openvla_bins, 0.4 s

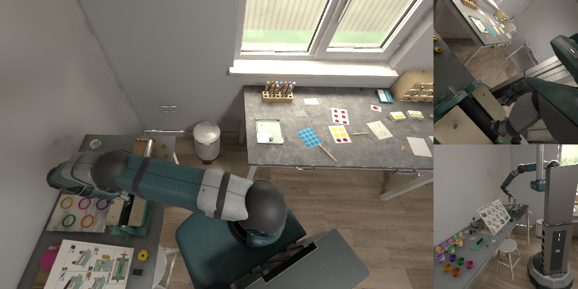R -405 237 838, 2 67 74, 100 -1 -2, 44, tips 15 17 125, 23 76 125, 6 76 125. Base. Head -28 58. Camera 1865, 0 -53 -85

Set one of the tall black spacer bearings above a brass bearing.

134 133 125 123 112 123 111 128 129 128 128 128 128 128 128 128 128 128 128 128 128
